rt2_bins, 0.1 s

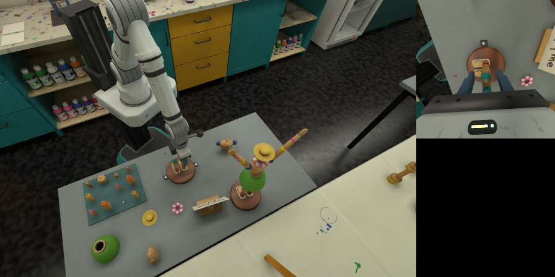R 470 -108 836, 0 0 -100, 90 -43 0, 50. Base. Camera 843 -414 1662, -35 46 -82, 79 61 1

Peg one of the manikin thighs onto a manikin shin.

0 127 126 139 128 128 128 139 128 128 128
